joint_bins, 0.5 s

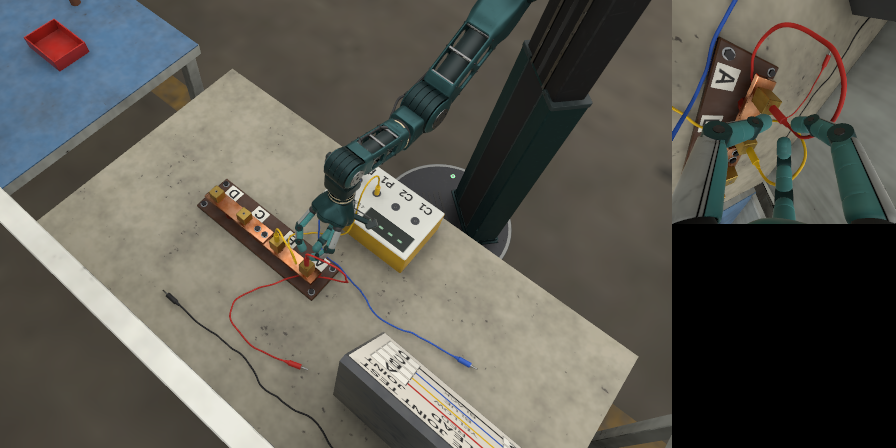R joints -38 48 58 0 -105 -3, 581 397 136, 49 44 -75, 57 49 66, 25, tips 0 -25 152, 16 9 152, -16 9 152. Torso joints 735. Base. Camera 642 894 1228, -10 -45 -89, -99 15 4

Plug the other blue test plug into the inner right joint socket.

124 106 201 143 115 141 42 128 128 128 128 128 128 128 128 128 128 128 128 128
